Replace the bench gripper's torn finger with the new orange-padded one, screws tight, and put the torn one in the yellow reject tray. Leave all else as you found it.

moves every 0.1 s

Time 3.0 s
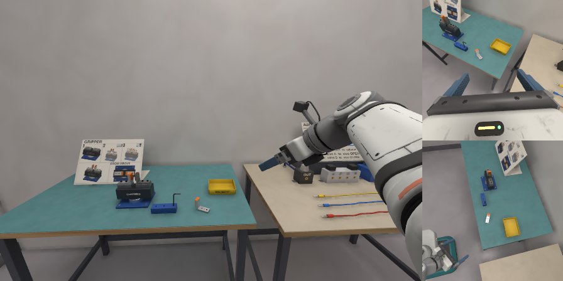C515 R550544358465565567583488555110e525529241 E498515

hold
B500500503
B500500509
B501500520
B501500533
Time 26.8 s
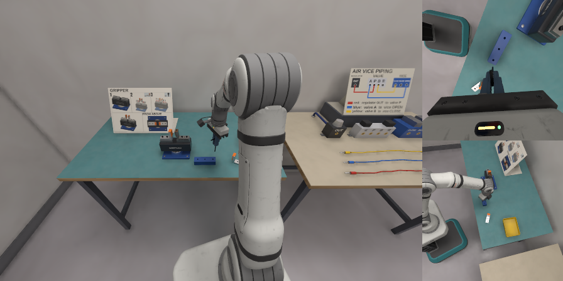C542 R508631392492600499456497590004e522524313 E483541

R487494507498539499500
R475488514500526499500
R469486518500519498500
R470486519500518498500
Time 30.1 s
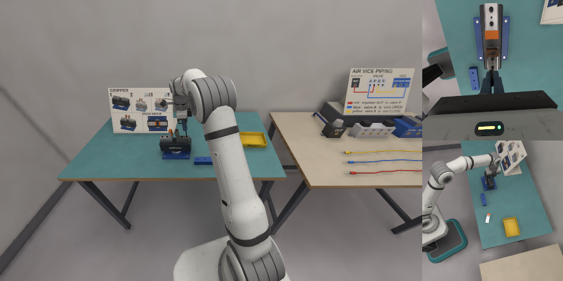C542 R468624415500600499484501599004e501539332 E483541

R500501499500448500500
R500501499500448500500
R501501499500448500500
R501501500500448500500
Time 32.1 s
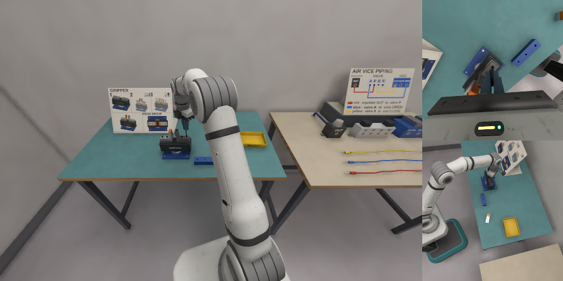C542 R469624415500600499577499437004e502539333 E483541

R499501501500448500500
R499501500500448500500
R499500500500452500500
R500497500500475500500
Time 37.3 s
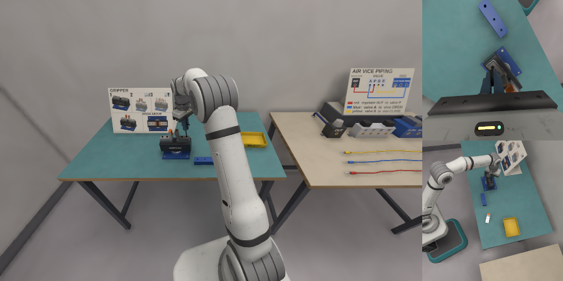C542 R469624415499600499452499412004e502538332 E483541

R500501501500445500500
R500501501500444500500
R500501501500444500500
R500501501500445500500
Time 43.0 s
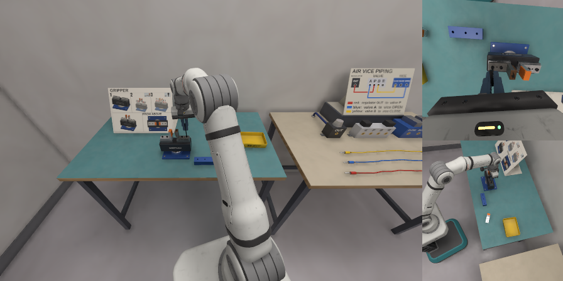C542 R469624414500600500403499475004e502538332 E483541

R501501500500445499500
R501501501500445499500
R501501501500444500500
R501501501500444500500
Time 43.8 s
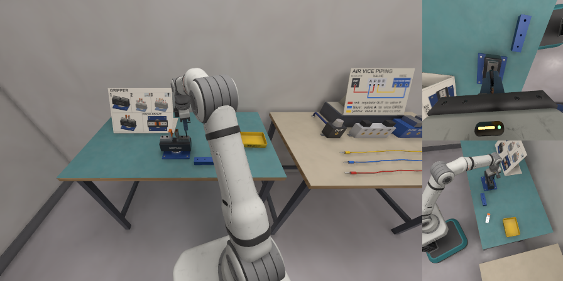C542 R469624415499600499532499405004e502539332 E483541

R500501501500445500500
R499501501500445500500
R499501501500444500500
R499501501500444500500
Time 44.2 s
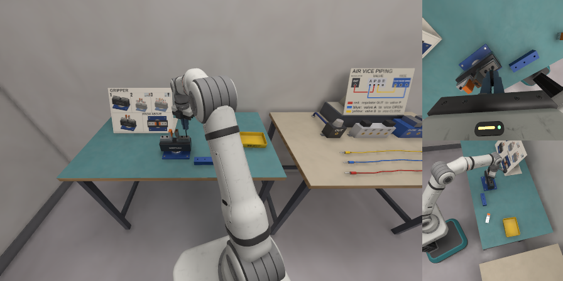C542 R469624415500600498591499459004e502539333 E483541

R499501500500444500500
R499500500500449500500
R500497500
R500494500500502501500
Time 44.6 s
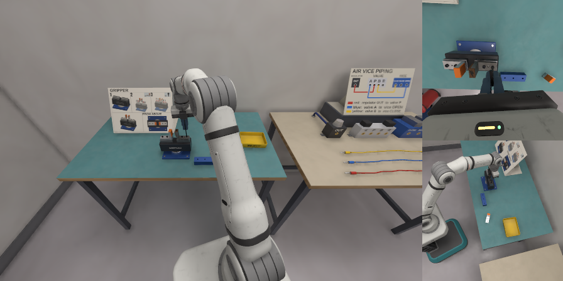C542 R469623415500600498599500511004e502540333 E483541

R501493500501528501500
R501496500501545500500
R501500500500552500500
R501500499499554500500
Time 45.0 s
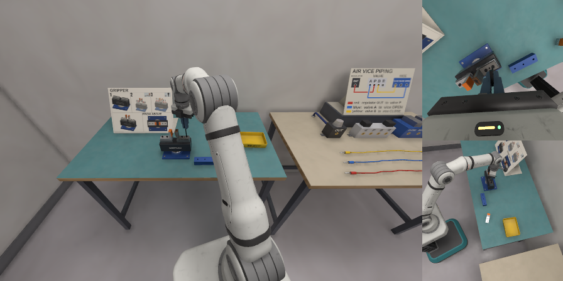C542 R469622415499600499585500447004e502539332 E483541

R501500499500554500500
R501500499500553500500
R501500499500553500500
R501499499500554500500
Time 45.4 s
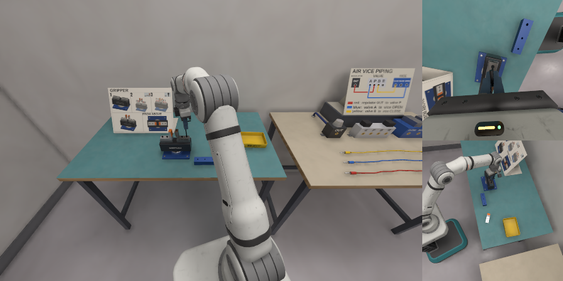C542 R469622415499600499521499402004e503538332 E483541

R500499499500554500500
R499500498500554500500
R499500499500553500500
R500499499500553500500
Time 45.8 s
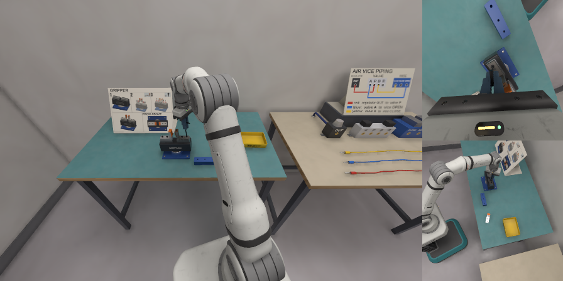C542 R469622415500600499444499417004e502538331 E483541

R500500499500554500500
R499500499500554500500
R499500499500553500500
R499500499500553500500
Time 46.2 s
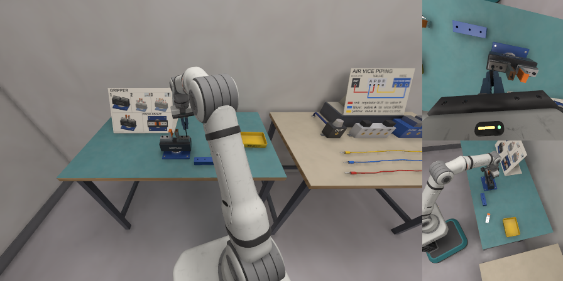C542 R469622414500600499402500483004e502538331 E483541

R499500500500554501500
R499500500500554501500
R499500500500554500500
R499499501500554500500
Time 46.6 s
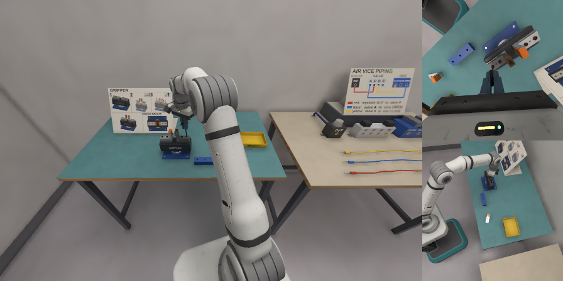C542 R468622414500600499420501560004e502538332 E483541

R499499501500553500500
R499500501500553500500
R499500501500554500500
R500500501500554500500
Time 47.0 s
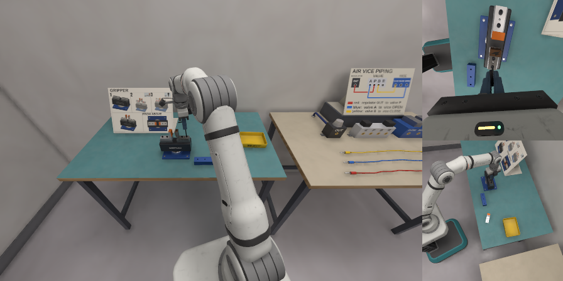C542 R468622415500600499487501599004e502539332 E483541

R501500500500553500500
R501501500500550500500
R500503500500532500500
R500505500
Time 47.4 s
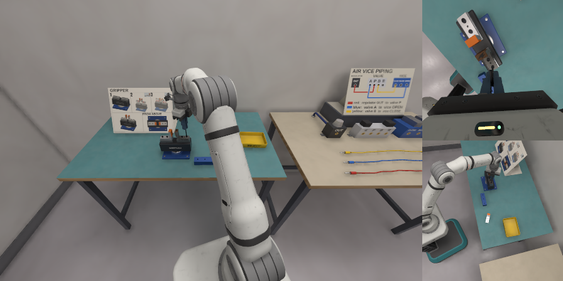C542 R468623415500600498544501590004e502539333 E483541

R500504500
hold
hold
R500501500500477500500
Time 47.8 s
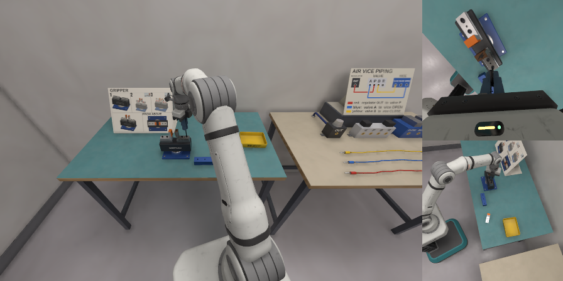C542 R468624415500600498540501592004e501539333 E483541

R500501499501455500500
R500501499501446500500
R500501499500445500500
R500501499499445499500
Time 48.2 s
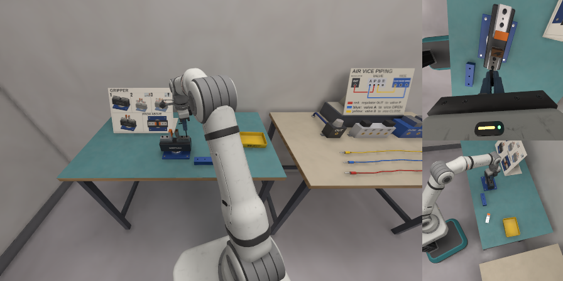C542 R468624415500600499462501593004e502539332 E483541

R500501499500445500500
R501501499500445500500
R501501499500445500500
R501501499500445500500
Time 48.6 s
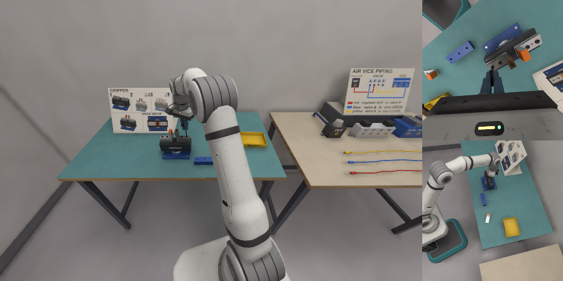C542 R468624414500600500411500545004e502538332 E483541

R501501500500445500500
R501501500499445499500
R501501500499445499500
R501501500500445500500
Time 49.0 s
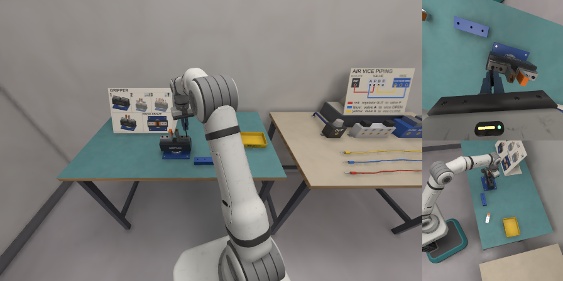C542 R469624414500600499410500456004e502538332 E483541

R501501500500445500500
R501501501500445500500
R501501501500444500500
R500501501500445500500
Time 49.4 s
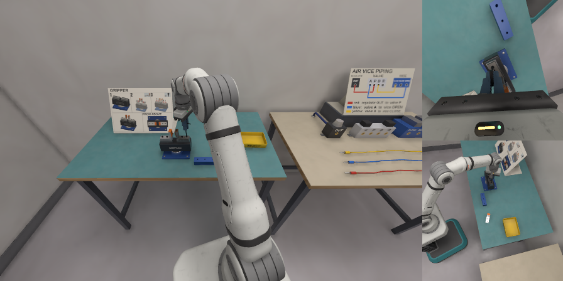C542 R469623415499600499472499404004e502538332 E483541

R500501501500445499500
R500501501500445500500
R500501501500445500500
R500501501500445500500
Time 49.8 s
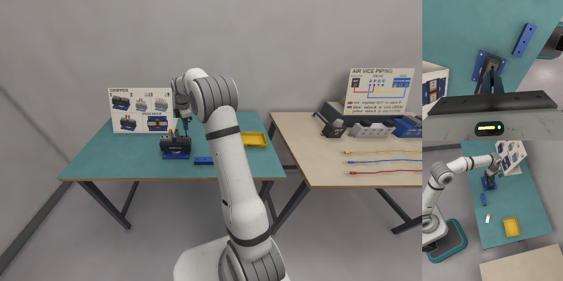C542 R469623415500600499551499414004e502539332 E483541

R499501501500445500500
R499501501500445500500
R499501501500445500500
R499501500500445500500
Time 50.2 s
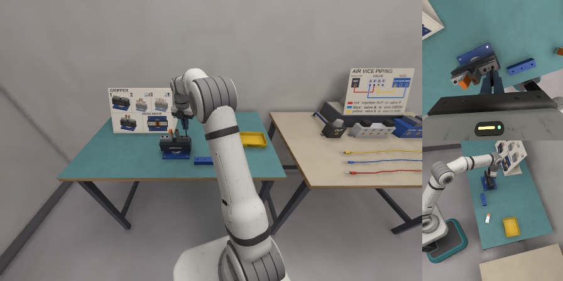C542 R469623416500600498598499478004e502539333 E483541

R499500500500449500500
R500497500500473500500
R500494500500502500500
R501493500500529501500
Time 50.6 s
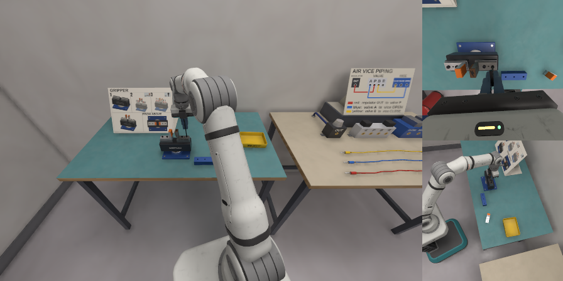C542 R468622415500600498600500502004e502539333 E483541

R501497500501546501500
R501500500500552500500
R501500499500553500500
R501499499500553500500
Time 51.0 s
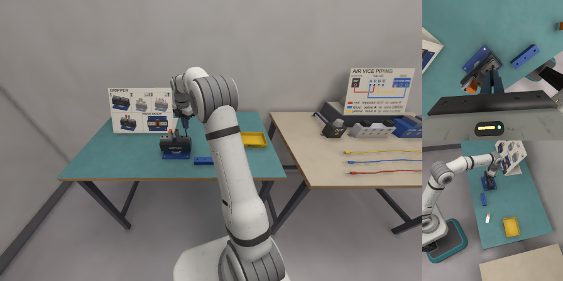C542 R469622415499600499573500431004e502539332 E483541

R501499499500553500500
R501500499500554500500
R501500499500554500500
R500499499500554500500
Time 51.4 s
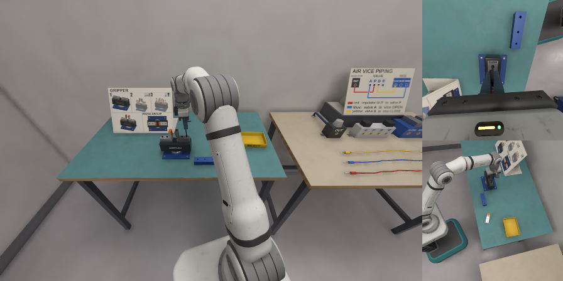C542 R469622415499600499501499400004e503538332 E483541

R500499498500554500500
R499500498500553500500
R499500499500553500500
R499500499500554500500
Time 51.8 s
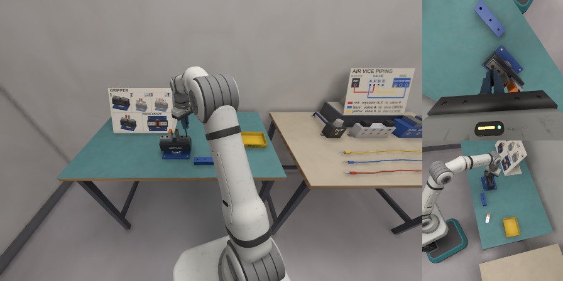C542 R469622414500600500429500430004e502538331 E483541

R499500499500554500500
R499500499500553501500
R499500500500553501500
R499500500500554500500
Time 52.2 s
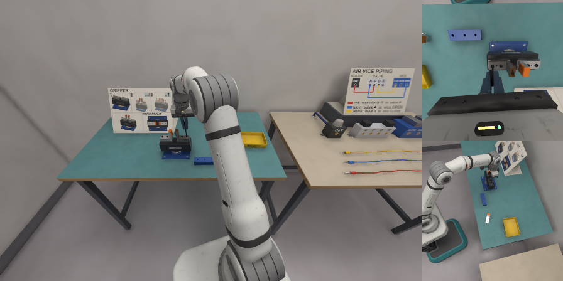C542 R468622414500600500400500503004e502538331 E483541

R499500500500554500500
R499500500500554500500
R499499501500553500500
R499499501500553500500
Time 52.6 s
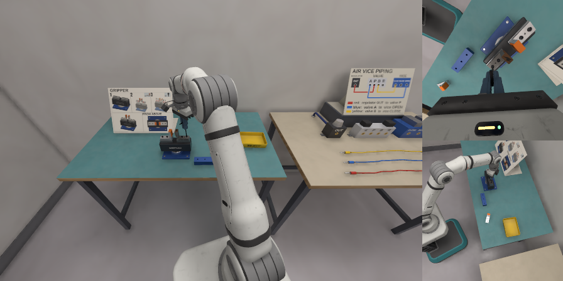C542 R468622415501600499433501574004e502538332 E483541

R500500501500554500500
R500500500500554500500
R500500500501554500500
R500500501501553500500
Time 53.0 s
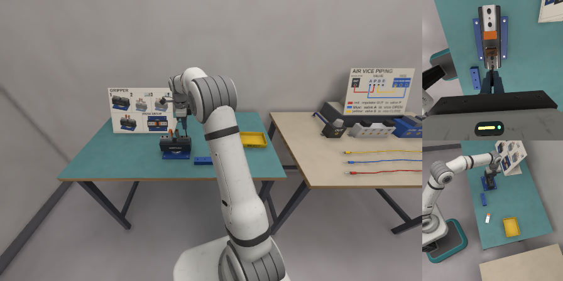C542 R468622415501600499507501600004e502539332 E483541

R500500501500550500500
R500503501500531500500
R500506500500511500500
hold
